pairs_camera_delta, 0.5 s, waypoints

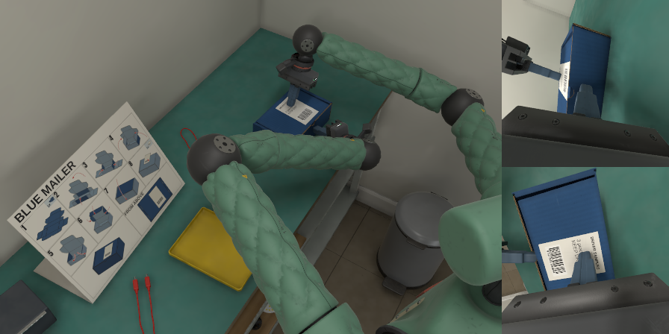R 127 -205 1524, -18 78 60, -80 -47 37, 0. L 208 -114 1501, -52 -38 77, 18 83 53, 0. Base. Camera 1127, 1 -64 -77

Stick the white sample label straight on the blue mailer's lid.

R: position x=+41 y=+27 z=-14 rotation rx=-0.5 ry=-0.7 rz=+0.0 | L: position x=-1 y=-1 z=+0 rotation rx=+0.0 ry=-0.1 rz=-0.1 | base forward=+0 left=+0 turn_left=+0.0
